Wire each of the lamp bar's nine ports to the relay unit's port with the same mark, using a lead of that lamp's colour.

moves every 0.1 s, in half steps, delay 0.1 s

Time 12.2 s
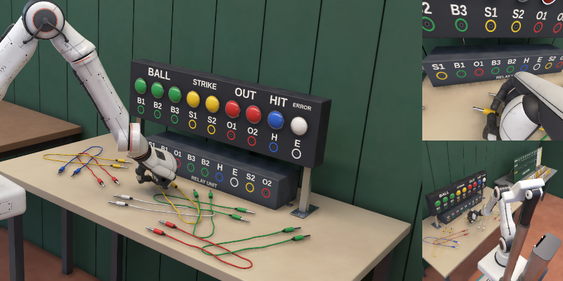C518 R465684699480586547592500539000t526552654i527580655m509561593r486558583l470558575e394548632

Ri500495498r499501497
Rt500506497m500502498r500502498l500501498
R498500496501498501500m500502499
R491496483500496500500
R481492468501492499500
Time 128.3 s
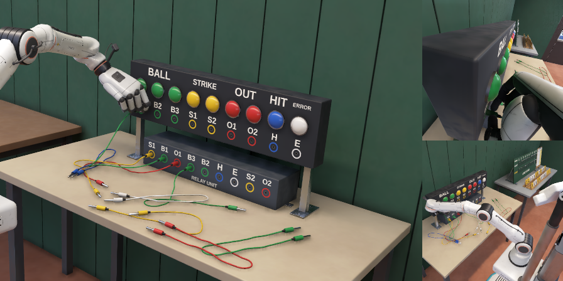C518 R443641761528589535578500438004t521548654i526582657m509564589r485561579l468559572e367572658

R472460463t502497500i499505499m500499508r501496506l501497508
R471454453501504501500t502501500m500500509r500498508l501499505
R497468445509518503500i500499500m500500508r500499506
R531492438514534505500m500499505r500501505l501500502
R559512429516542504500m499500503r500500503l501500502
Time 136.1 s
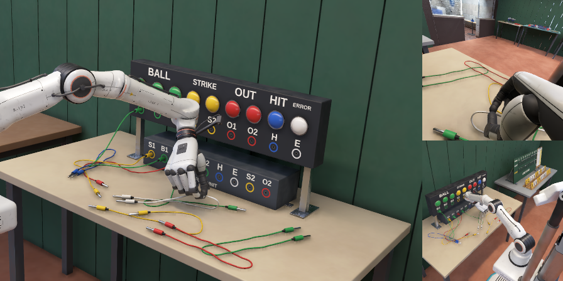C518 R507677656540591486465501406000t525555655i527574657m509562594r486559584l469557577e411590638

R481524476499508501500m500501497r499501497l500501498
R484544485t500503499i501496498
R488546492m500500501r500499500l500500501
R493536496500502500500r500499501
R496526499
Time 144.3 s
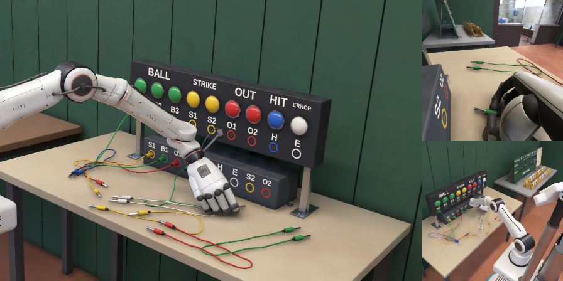C518 R532690665550586513524501403000t525550653i530578656m509562597r486557587l470557578e413590635

R497490497m500500496r500501496l500501497
R499476499i499486492m500500496r499501496l500501497
R500462500t502510495i499489494m500501496r499501497l500501497
R500464500t502506498i499493497m500501497r499501497l500501497
R499474499t502505498i501494497m500502498r500502498
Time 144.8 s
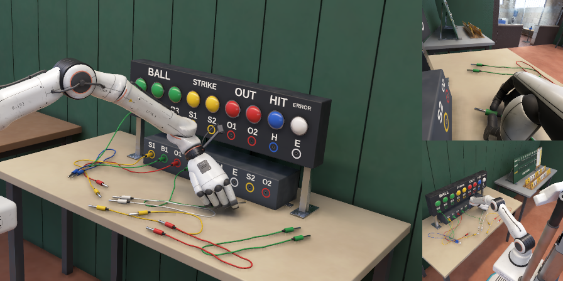C518 R532686664550586513524501403000t524551654i527578656m509562591r486559581l469559574e413587634

R499488499t501505498
Rr500502499
hold
hold
R485494507
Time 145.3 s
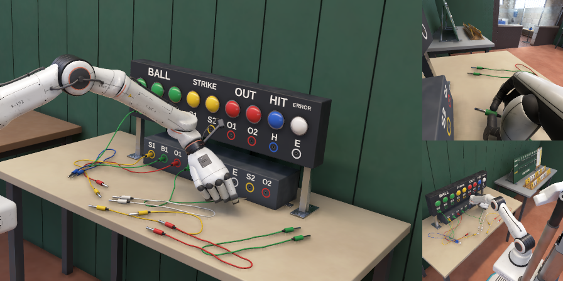C518 R532682664550586513524501403000t524550654i527578656m509564589r486561579l469560572e412585634

R465488516
R446480528t501507497i501493496l500500501
R433478536t500506498
R418472546t501506497
R404468552t501508496i501491495
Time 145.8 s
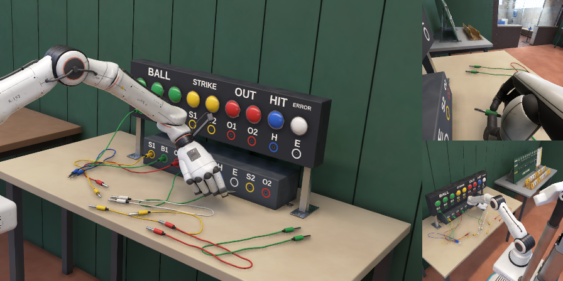C518 R519678671550586513524501403000t523550654i527578656m509564589r486561579l468560572e404575637

R398466555t501510496i501490495
R399466553t502511495i502488493
R402466553t502513494i503487492
R402466553t502514494i503485492
R401468555
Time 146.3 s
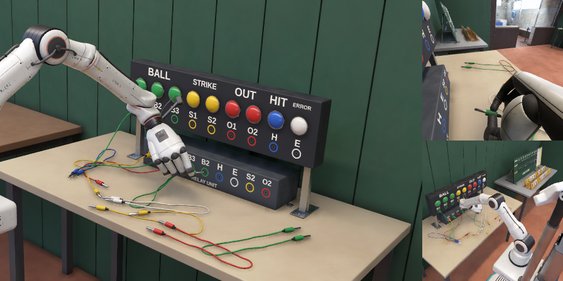C518 R494669685550585513524501403000t523551654i527578656m509564589r486561579l468560572e392566640

R400466556t502516493i502484491l501500500
R400466556
R399468553
R401468555i494490494
R401468555499500501500
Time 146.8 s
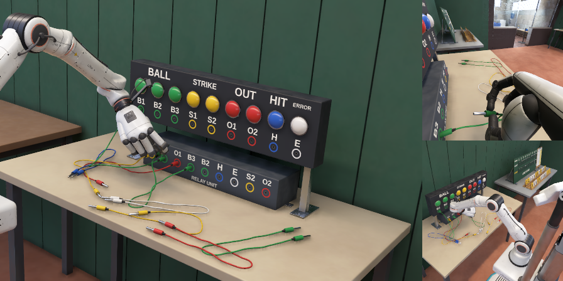C518 R467660700550585513524501403000t520551654i536574655m509564589r486561579l469560572e378559644

R400466556t507516492i495489493
R401466555i500485490
R400466556
R405468553
R426472546500496503500
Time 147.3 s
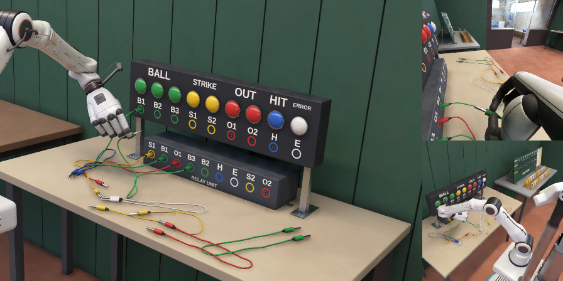C518 R440651715550586512524500403000t521551654i527577657m509564589r486561579l469560572e366558648

R464476532499488504500
R531480511499472504500
R592480493500458506500t506514494i502486491
R617476484500454506500t506515493
R616470486503450503500i501485490
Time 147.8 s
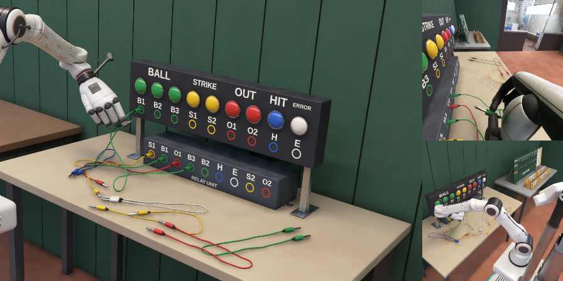C518 R442644722543588522546500411000t522551654i528577657m509564589r486561579l469560572e365553642

R606470487503448500500
R595476491503450497500
R570492511503466497500
R549508530503484497500
R533516535500494497500
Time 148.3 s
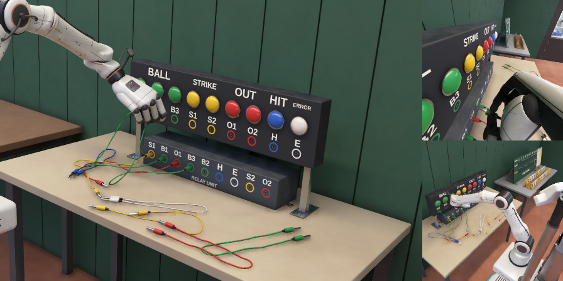C518 R465638722531587538576501435000t524551654i526577657m509564589r486561579l469560572e370547632

R525514526
R514506514t501516492
R504502504t501514493i503486491
Rt500509496i502490494m500501499
Rt500507497i501493495
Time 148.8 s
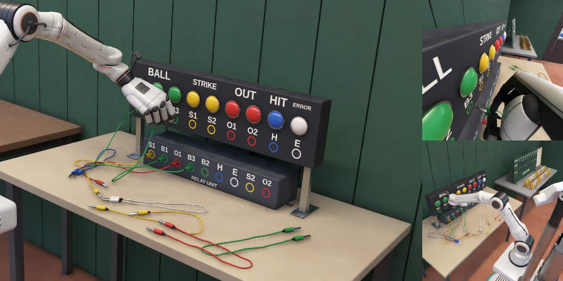C518 R470641728531587538577500437000t524551654i527578657m509564589r486561579l469560572e374552637

hold
hold
Rm500499501
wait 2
R503506500
R506514503501498499500
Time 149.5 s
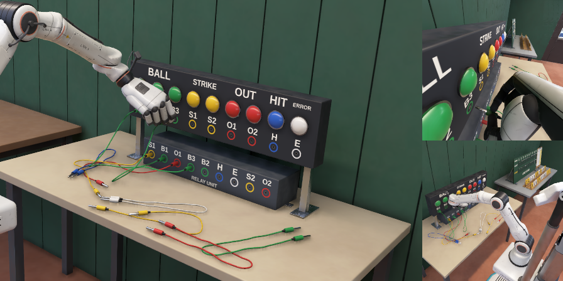C518 R470641728531587538577500437000t523551654i526578657m509564589r486561579l469560572e374552637

R507518504
R506514506501498499500
R507506507
R507502507
R506500508
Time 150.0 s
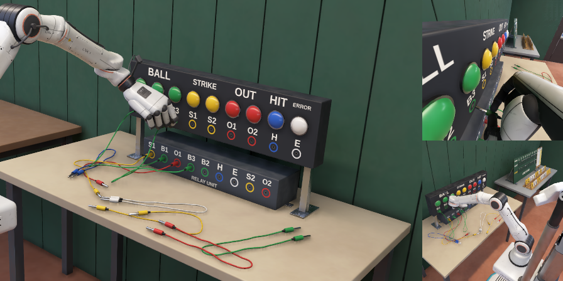C518 R472644730532586539578500438000t523551654i526578657m509564589r486561579l469560572e375554639

R504500507
R504500504t500506497i502491495
R503498503
R503496503
R501494501
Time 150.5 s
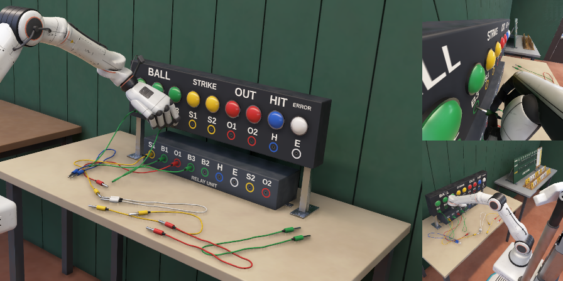C518 R473644732531586539578500438000t523550654i526578657m509564589r486561579l469560572e376555640

R500492500
R500492500
R501492501
R501492501
R503492503
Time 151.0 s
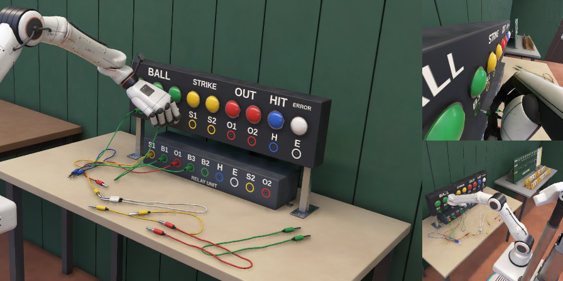C518 R474642732531586539578500438000t522550654i526578657m509564589r486561579l469560572e376555640

R503492503
hold
R500498500t501509497i502490495
Rt500507498i501492496
hold
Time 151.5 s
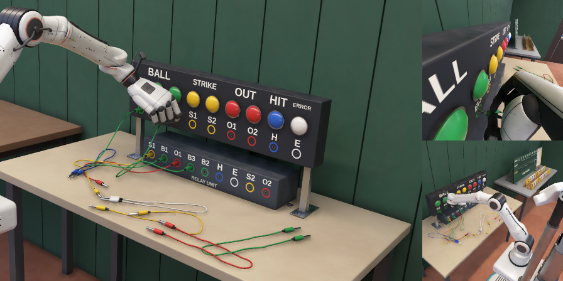C518 R474641733531586539578500438000t522550654i527578657m509564589r486561579l469560572e376556640

hold
Rt501507497i502492495
R500500500t501510495i502489493r500500501
Rt502512495i503487492
R502498504t502513495i503486492r499500500
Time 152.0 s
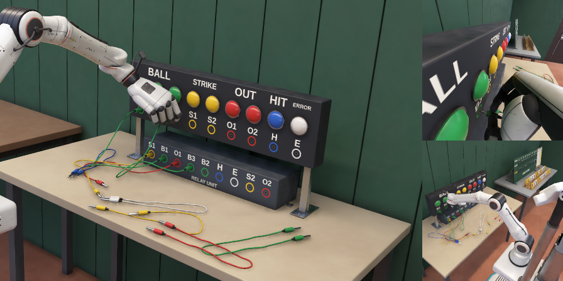C518 R475641733531586539578500438000t522550654i526578657m509564589r486561579l469560572e376556640

R504498507t502516493i503484490
R507498510t502518491i503481488
R510498512t503520490i502479487
R512498517t505522489i501477485
R513500515t507525487i505474481
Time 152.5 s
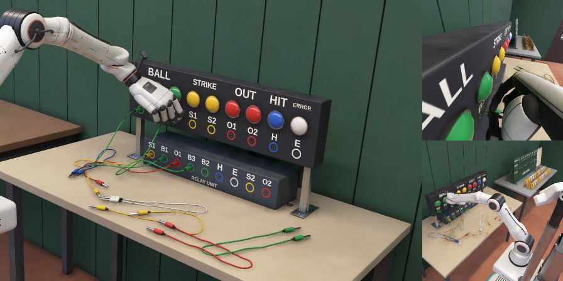C518 R476641735531586539578500438000t519551654i527578658m509564589r485561579l469560572e377558642

R513498515t507526486i506473480
R513498515
R510498512
R509498511
hold
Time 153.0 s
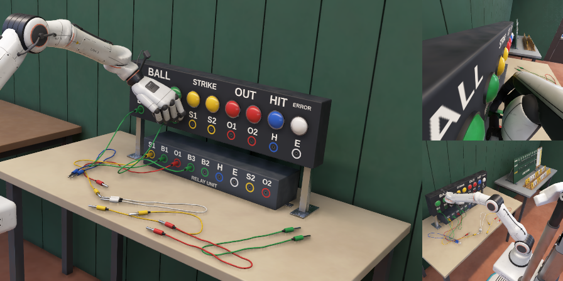C518 R477641737531587539578500437000t519551654i526578658m509564589r485561579l469560572e379560644

R507498507
hold
hold
hold
R504498504t507522489i505476484
R503498503t503510496i502489494
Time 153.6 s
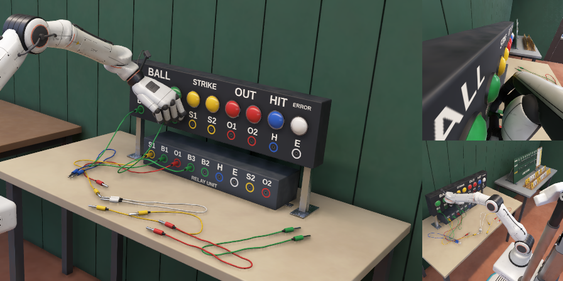C518 R478641738532586539578500437000t519551654i526578658m509564589r485561579l469560572e379561644

R501498501t500499500i500501500
R499500499
R498502496t500498500i500502500
R496504493t500497500i500503500
R491506486t500495500i499505500m500500501r500500501l500500501
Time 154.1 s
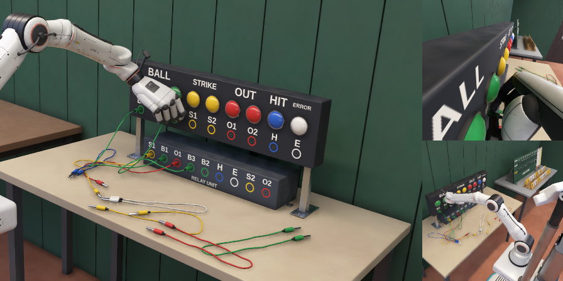C518 R477641737532586540578500438002t519549654i526581658m509564589r485561579l469560572e378560643

R485506481t503493500i499508499m500499507r500500504l500500504
R482506478t504496500i499505499m500497510r500498505l501497507
R484504479t504500500m500498511r500497509l502497508
R491504486t502503501m500500508r500499506
Rm500500503r500501505l500500502
